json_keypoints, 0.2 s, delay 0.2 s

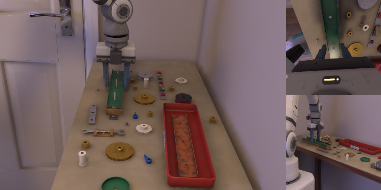R 534 144 38, 0 0 -100, 97 -24 0, 47. Base. Camera 367 -687 444, 26 85 -47, 96 -27 5
{"arm": {"points": [533.7, 144.1, 158.1, 501.3, 152.6, 38.0, 566.5, 136.2, 38.1]}, "base": [0.0, 0.0, 0.000]}

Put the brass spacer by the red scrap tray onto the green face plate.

{"arm": {"points": [540.1, 130.7, 194.9, 510.8, 147.1, 74.9, 569.9, 114.9, 75.0]}, "base": [0.1, 0.0, 0.000]}
